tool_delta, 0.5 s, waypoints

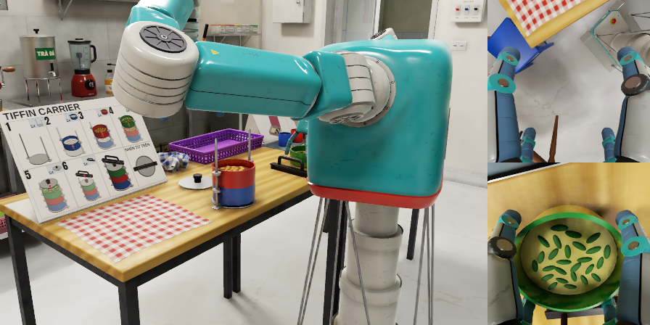R 228 426 1547, 1 100 0, -11 0 -99, 126, tips 0 -72 123, 71 0 124, 0 72 123, -71 0 123. L -110 145 839, 0 100 1, 40 -1 92, 126, tips 0 73 123, 73 0 123, 0 -73 123, -73 0 123. Base. Camera 469, 0 29 96, 100 0 0

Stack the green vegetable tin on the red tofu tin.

R500500500500500501475t500531502i454500500m500453500r548500499 L500500500501500501500 B500500500
